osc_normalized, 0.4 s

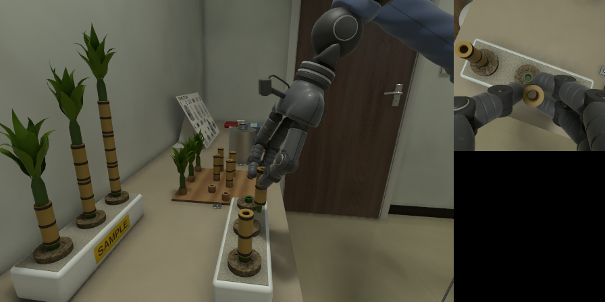R 790 159 176, 39 12 -91, 31 -95 0, 11, tips 0 -17 176, 15 14 177, -15 19 178. Base. Camera 796 566 344, 15 -94 -29, -99 -16 1

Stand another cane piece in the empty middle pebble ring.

[0.108, 0.053, -0.016, -0.027, 0.032, -0.001, 1.00, 0.000, 0.000, 0.000, 0.000, 0.000, 0.000, 0.000, 0.000, 0.000, 0.000, 0.000, 0.000]
